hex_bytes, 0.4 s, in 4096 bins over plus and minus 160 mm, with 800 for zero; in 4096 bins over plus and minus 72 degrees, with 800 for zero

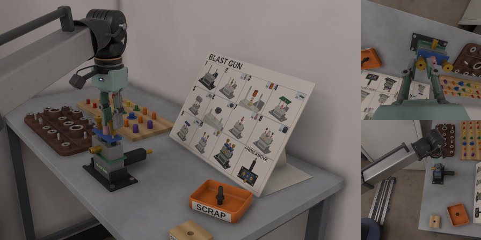R -163 354 873, 0 100 1, -81 0 58, 24. Camera 522, 0 37 93, 100 -1 0

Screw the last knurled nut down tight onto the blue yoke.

806803832800800800FFF
